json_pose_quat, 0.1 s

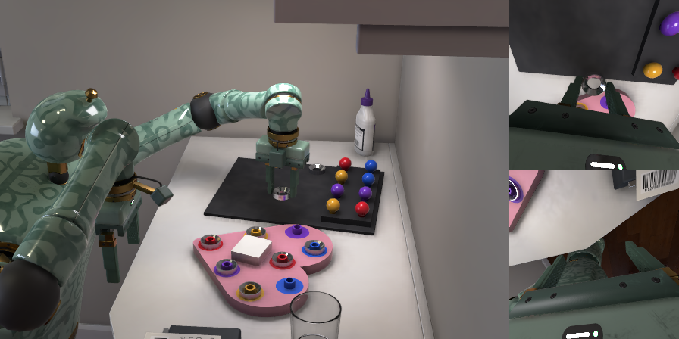R 369 -184 160, 0 0 -100, 0 -100 0, 110. L 609 230 83, 0 2 -100, 97 -26 -1, 43. Base. Camera 713 -1133 808, -11 89 -44, 99 12 -1
{"right": {"position": [0.369, -0.184, 0.160], "rotation": [0.001, 1.000, 0.000, -0.001], "gripper": 0.110}, "left": {"position": [0.609, 0.230, 0.083], "rotation": [0.008, -0.793, -0.609, -0.004], "gripper": 0.043}, "base": [0.000, 0.000, 0.000]}

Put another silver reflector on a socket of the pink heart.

{"right": {"rotation": [0.000, 1.000, 0.000, -0.001]}, "left": {"position": [0.634, 0.182, 0.082], "rotation": [0.004, -0.769, -0.640, -0.005], "gripper": 0.041}}
